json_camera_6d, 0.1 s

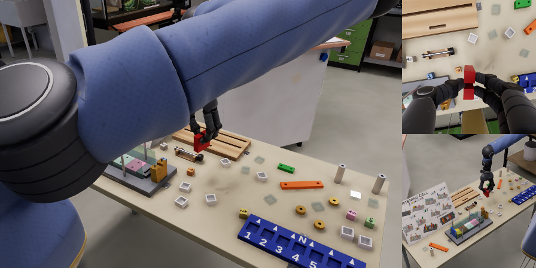R 3 3 1018, 2 86 51, 72 34 -60, 15, tips 0 -19 176, 15 18 178, -15 19 178. Base. Camera 727, 2 -85 -53
{"arm": {"position": [0.003, 0.003, 1.018], "rotation": [0.692, -0.381, 0.614, 0.722, 0.344, -0.600], "gripper": 0.015, "thumb": [0.000, -0.019, 0.176], "index": [0.015, 0.018, 0.178], "middle": [-0.015, 0.019, 0.178]}, "base": [0.000, 0.000, 0.000]}

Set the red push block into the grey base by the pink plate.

{"arm": {"position": [-0.062, 0.003, 1.018], "rotation": [0.638, -0.399, 0.659, 0.770, 0.320, -0.552], "gripper": 0.000, "thumb": [0.000, -0.007, 0.171], "index": [0.015, 0.009, 0.174], "middle": [-0.015, 0.009, 0.174]}, "base": [0.000, 0.000, 0.000]}
